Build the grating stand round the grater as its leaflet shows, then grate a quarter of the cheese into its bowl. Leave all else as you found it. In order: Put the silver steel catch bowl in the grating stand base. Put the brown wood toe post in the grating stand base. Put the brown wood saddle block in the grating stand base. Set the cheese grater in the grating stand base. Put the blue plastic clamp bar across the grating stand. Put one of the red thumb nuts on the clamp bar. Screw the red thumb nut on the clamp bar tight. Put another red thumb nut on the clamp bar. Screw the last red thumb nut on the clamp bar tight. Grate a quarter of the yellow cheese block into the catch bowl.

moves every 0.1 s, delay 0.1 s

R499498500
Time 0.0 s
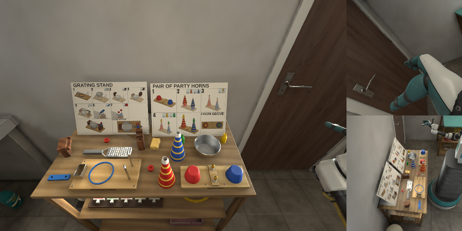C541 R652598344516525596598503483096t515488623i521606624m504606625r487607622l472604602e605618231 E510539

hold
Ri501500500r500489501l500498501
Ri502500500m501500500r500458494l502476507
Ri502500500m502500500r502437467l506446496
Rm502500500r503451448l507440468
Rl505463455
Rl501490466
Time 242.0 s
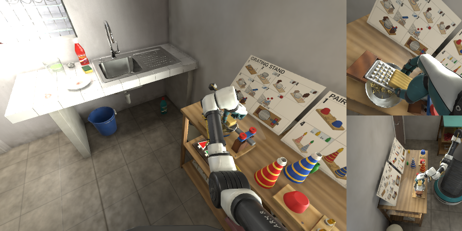C545 R572638383497600507587499549037t515519624i522572625m507572625r490543556l478542551e541617293 E499543

R492502510
hold
hold
R499502499
Rt508539486m499480493
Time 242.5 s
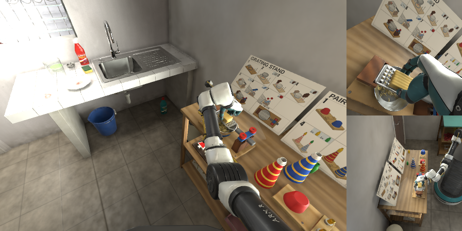C545 R569638388497600507587499549037t512519624i523571625m507572625r490543556l478542551e540613296 E499543

hold
R498502500
R492503511
R484504523
R490504512t508540486m498481493
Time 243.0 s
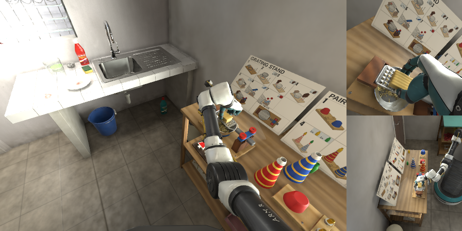C545 R568638390497600507587499549037t513519624i523571625m507572625r490543556l478542551e539612298 E499543

R505503486
R519503465
R523503459
R510503480
R492503510
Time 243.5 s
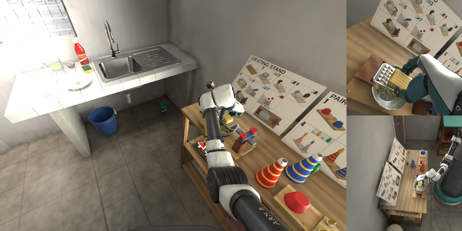C545 R571638384497600508587499549037t519519624i522572625m506570625r490543556l478542551e542616293 E499543

R479503532t500540486m499483494
R475503537
R489502516
R507501485
R519501464
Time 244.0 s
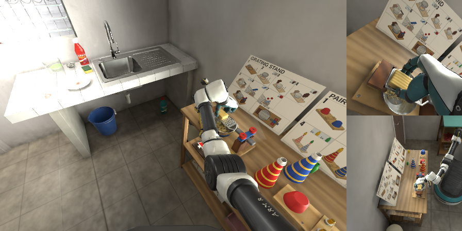C545 R566639394497600506587499549037t515519624i522572625m506571625r490543556l478542551e538608300 E499543

R522501458
R509502481
R492503512
R479503533
R475503538
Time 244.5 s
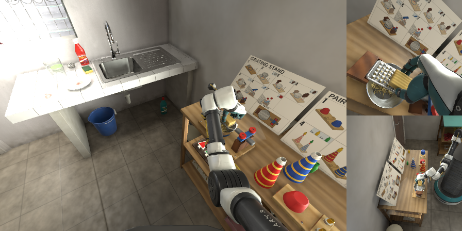C544 R571638386497600507587499549037t514519624i522572625m506571625r490543556l478542551e541615295 E499543

R489503515
R507501486
R519501464
R522501459t502540486i499480495
R510502480
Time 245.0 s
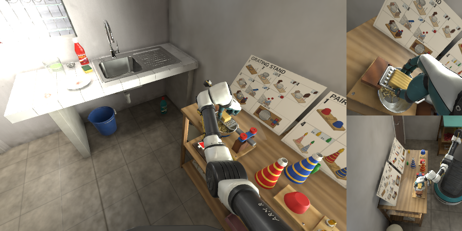C545 R569639388497600507587499549037t516519624i522572625m506571625r490543556l478542551e540613295 E499543

R492503511
R479503532
R475504537
R488503517
R505503487
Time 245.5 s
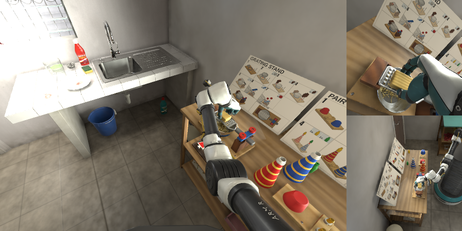C545 R567638393497600507587499549037t510519624i523571625m506572625r490543556l478542551e539609300 E499543

R519504465t509539486m499480492
R522504459
R510504480
R493504509
R480503531
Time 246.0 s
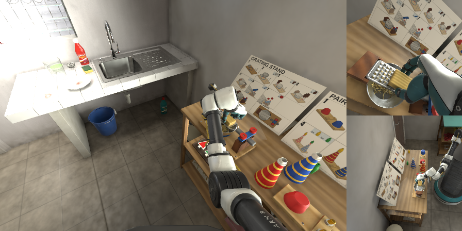C545 R572638383497600508587499549037t516519624i523571625m506571625r490543556l478542551e542617292 E499543

R475503538
R488503516
R505503487
R519503465
R523503458
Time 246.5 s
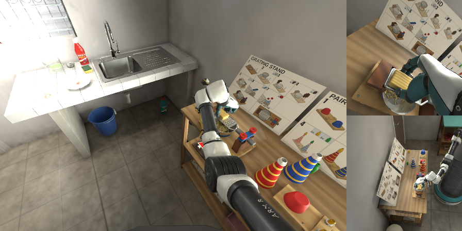C545 R567638392497600507587499549037t516519624i523572625m506571625r490543556l478542551e539610298 E499543

R510504479t502540486m500482494
R493504510
R479504532
R475504538
R488504516
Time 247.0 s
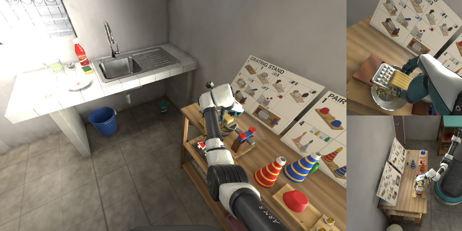C544 R569639389497600507587499549037t512519624i523571625m506572625r490543556l478542551e539612297 E499543

R505503487
R518504465
R522504458
R510504479
R493504509
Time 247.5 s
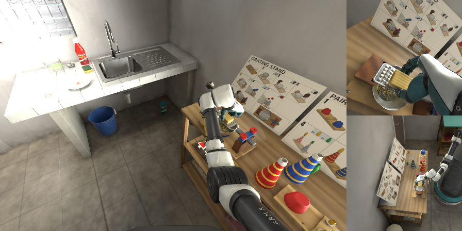C545 R571638384497600508587499549037t514519624i524572625m507572625r490543556l478542551e541616293 E499543

R479504532
R475504538t508539486m499481492
R488504516
R505503487t510540486m499480492
R518503465
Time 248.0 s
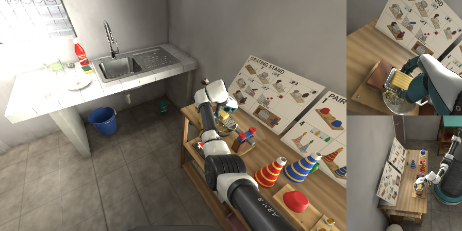C545 R566639394497600507587499549037t512519624i523571625m507572625r490543556l478542551e538608300 E499543

R522503459
R510503480t503540486i498480494m499482494
R494503509
R486504520
hold
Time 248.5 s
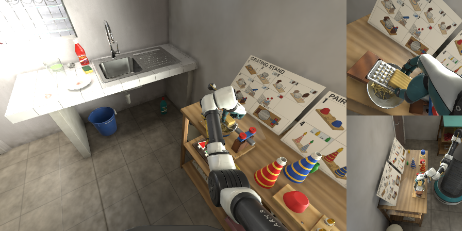C545 R571639386497600507587499549037t516519624i523571625m507571625r490543556l478542551e541615294 E499543

R496503503
hold
hold
hold
hold
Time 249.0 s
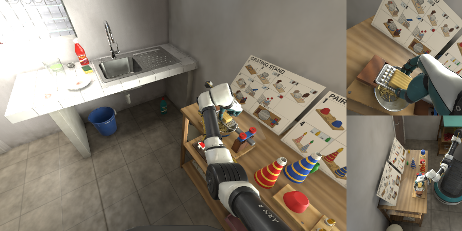C545 R569639388497600507587499549037t515519624i523571625m507571625r490543556l478542551e540613296 E499543

R497503501
R490504514
R484504523
R493504508
R508504482
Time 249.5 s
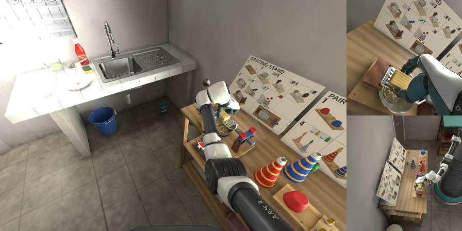C545 R566639393497600507587499549037t515519624i523571625m507571625r490543556l478542551e538609300 E499543

R520505463
R520504461t501540485
R506504486
R489505515
R478505535
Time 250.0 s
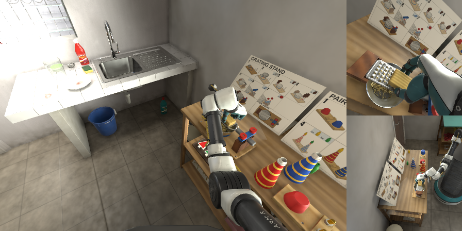C545 R572639383497600508587499549037t517519624i524571625m507571625r490543556l478542551e542617293 E499543

R477504535
R491504511
R508503481t508540486m498481493
R520504462
R521504461
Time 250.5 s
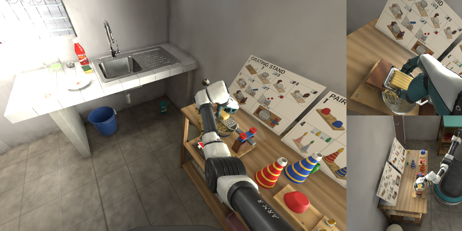C545 R567639391497600507587499549037t514519624i524571625m507572625r490543556l478542551e539611297 E499543

R507504486
R489504515
R478504534
R476504535
R491504510
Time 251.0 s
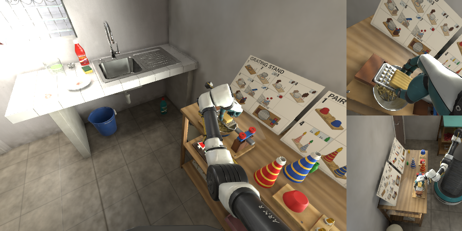C544 R568639390497600507587499549037t514519624i523571625m505571625r490543556l478542551e539612298 E499543

R508503482
R520504463
R521504461
R507504485
R490504514t501540486
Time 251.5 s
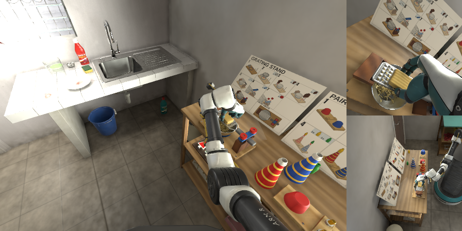C545 R571639384497600508587499549037t517519624i523572625m505571625r490543556l478542551e542617292 E499543

R478504534
R477503535
R491503511
R509502482
R520503462
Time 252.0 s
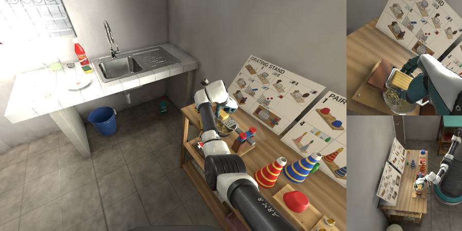C545 R566639394497600507587499549037t512519624i523571625m505572625r490543556l478542551e539608300 E499543

R521503460
R507503486
R490504516
R478504535
R477503535t507539486m501482493
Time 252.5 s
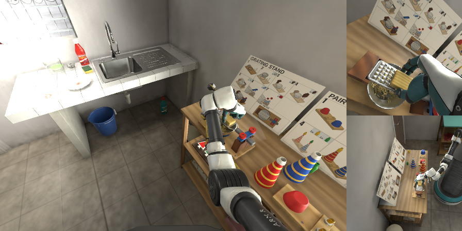C544 R571639386497600507587499549037t512519624i523571625m505572625r490543556l478542551e540615295 E499543

R491503510
R509503481
R521503461
R521503461
R506503486
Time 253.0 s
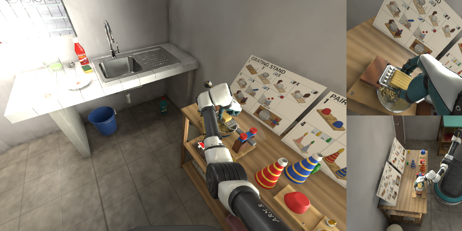C545 R570639387497600507587499549037t515519624i524571625m506572625r490543556l478542551e541614294 E499543

R489503516
R477503535
R477503535
R492503509
R509503481
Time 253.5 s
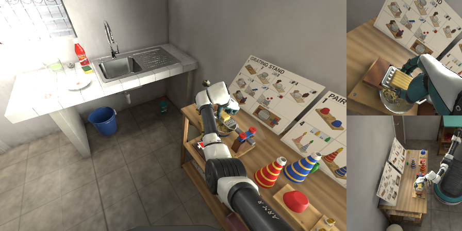C545 R566639393497600506587499549037t513519624i524571625m506572624r490543556l478542551e539609300 E499543

R521503462
R521503461
R506503486
R491503513
R486504520
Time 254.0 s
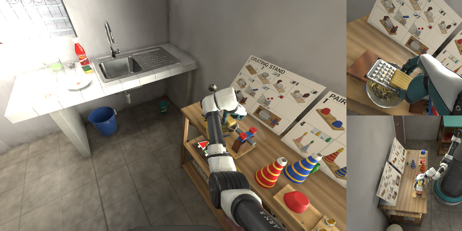C545 R572639383497600507587499549037t515519624i524571625m506571624r490543556l478542551e541617292 E499543

Rt507539486
hold
hold
hold
hold
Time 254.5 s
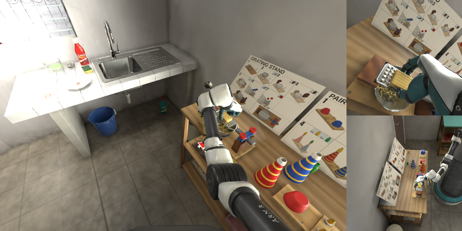C545 R569639388497600507587499549037t514519624i524571625m506572624r490543556l478542551e540613296 E499543

hold
hold
hold
hold
R500486498500499500500
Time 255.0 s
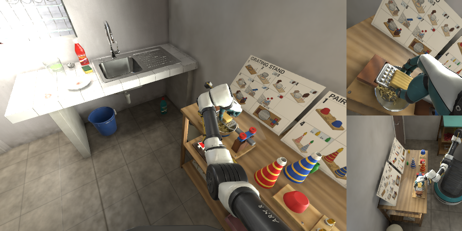C545 R569639388497600507587499549037t514519624i524571625m506572624r490543556l478542551e540613296 E499543

R503469497500497500500
R512455494500490500500
R521456489500484500500
R531464484500480500500
R537473482500480500500
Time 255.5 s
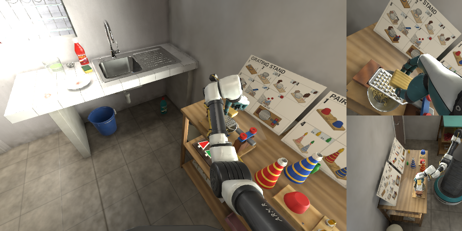C545 R573626386496600506580499559037t515519624i524571625m506572625r490543556l478542551e544612296 E499543

R542483480500480500500
R544488480500479499500
R544493479500479499500
R544494479500480500500
R544498479500480500500
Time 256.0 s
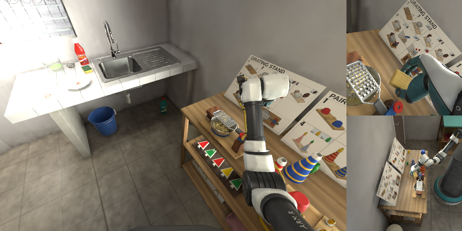C545 R594619377495600504555499584037t515519624i524571625m506572625r490543556l478542551e568616290 E499543

R544501479500480500500
R543507479500479500500
R541512480500480500500
R537520482500480500500
R534528484500480500500
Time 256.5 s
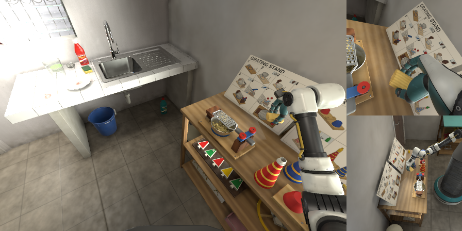C545 R615621367495600502522499598037t515519624i524571625m506571625r490543556l478542551e598610273 E499543

R528535487500480501500
R523539489500480500500
R518542491500480500500
R515544492500480500500
R512543494500481500500
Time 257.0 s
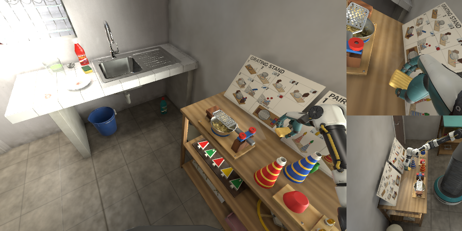C545 R629639361495600499487500599037t515519624i524571625m506571625r490543556l478542551e608605264 E499543

R509540495500482499500
R505534496501488499500
R501528497501494499500
R500520498500498499500
R500514498
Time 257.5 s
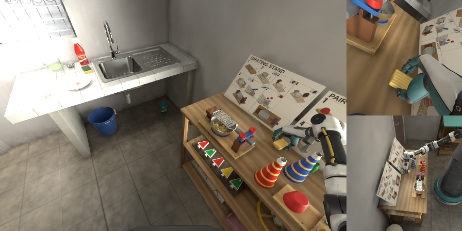C545 R633659359495600498464500593037t515519624i524571625m506571625r490543556l478542551e604605271 E499543

R499507498
hold
hold
R499501499t503531491i498484496m500487496
R498499499t501511498i499495499m500495499
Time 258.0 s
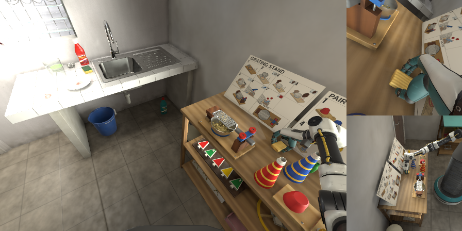C545 R634663359496600498463500593037t515519624i524571625m506571625r490543556l478542551e603605273 E499543

R498499498t500499500i500501500m500501500
Rt500497500i500503500m500503500
Rt500496500i500505500m500505500
Rt500490500i500511500m500512500r500498503l500498504
R499492499t500493500i500509500m500509500r500498506l500499503
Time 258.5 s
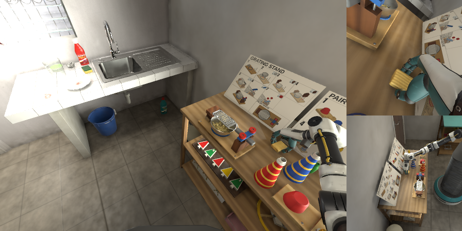C545 R634663359496600498463500593044t515516624i524575625m506575625r490543556l478542551e602606273 E499543

R498485498t500497500i500505500m500504500r500499504l501498505
R498478497t500501500r500500502l500500503
R496474494i500499500r500500502l500500503
R493467488t500501500l500500502
R487462481r500500502
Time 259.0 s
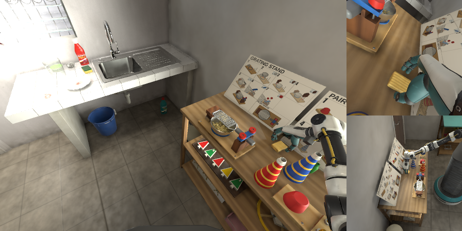C545 R633656358496600498463500593058t515510624i524583625m506583625r490541561l478540557e605605269 E499543

R482459473r500500502l501500501
R478461469r500500502l501500501
R478467469r500500502
R481475475l500499501
R488485485r500499501
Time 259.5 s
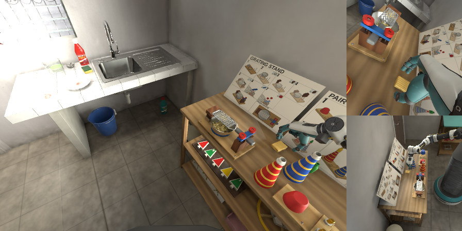C545 R625639347497600498463501593057t515510624i524583625m506583625r490541565l479540559e620593248 E499543

R494493494
hold
hold
hold
hold
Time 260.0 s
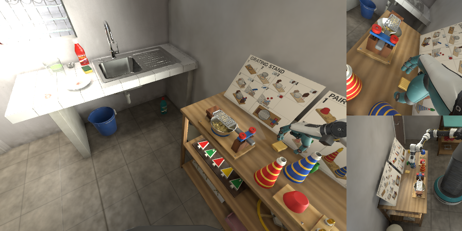C545 R622635343496600498463500593057t515510624i524583625m506583625r490540566l478539559e625582242 E499543

hold
hold
hold
hold
hold
